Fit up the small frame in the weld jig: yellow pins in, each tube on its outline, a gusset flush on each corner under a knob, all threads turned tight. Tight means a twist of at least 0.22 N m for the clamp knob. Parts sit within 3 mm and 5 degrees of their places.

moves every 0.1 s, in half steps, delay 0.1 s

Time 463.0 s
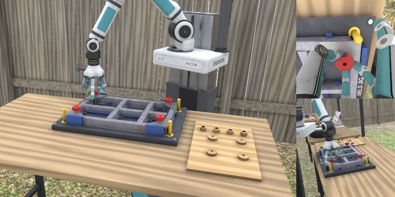C520 R429628620500600500594500535030t500477645i589471645m512518645r486520646l406469644e486482634

R504498498500494500500t500526484m486484488r514476484
R504496498500488500500t500512494m494492495r505487494
R506496499501476498500t500499500m500499500r501500500
R506498499501458498500m501500500r500501500
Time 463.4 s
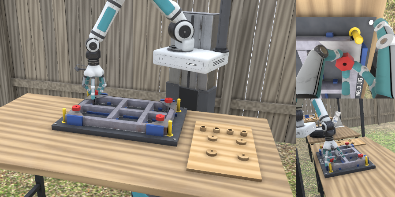C520 R429628620500600500591500541032t500476646i589471645m512519645r486520646l406469644e486482634

R504498498500430500500m500501500
R504498498500406500500t500501499m500501499r499500499
R506498499500396500500t500499499m500501499r499501499
R504498501500394500500t500495500i504499498m503505500r496504500l497499498
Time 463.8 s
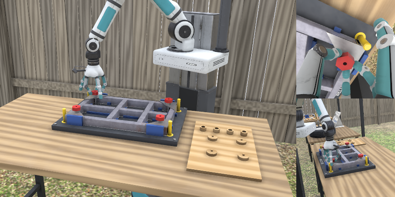C520 R429627620500600501547499588036t500473646i589471645m514521645r485522646l406469644e486482633

R504498501500394500500t500494500i513496492m505506501r496505501l490497493
R503498502498396499500t500494501i515495491l486496490
R502498501498398499500t500497500i515495490m503503501l486496490
R502500501500400500500i511497491l490497492
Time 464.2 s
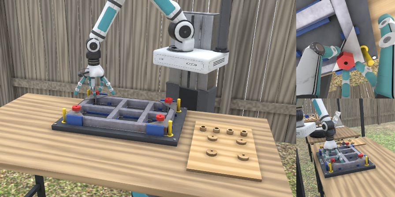C520 R429627620500600500480500598049t500467646i602467638m518526646r482526646l396466637e486482633

R502500501500400500500t500501500i508498493r499500500l494498495
R502498501500398500500i506498495
R502498501500398500500l497499497
R502498501500398500500l498499498
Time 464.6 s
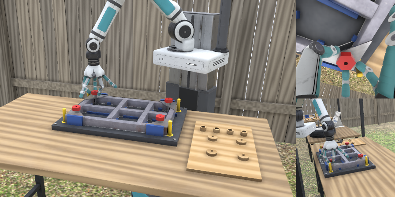C520 R429628620500600501417500556049t500467646i612463630m519527646r481527647l389464631e486482633

R502498501500398500500
R502498501500398500500
R502498501500398500500
R503498502498400499500
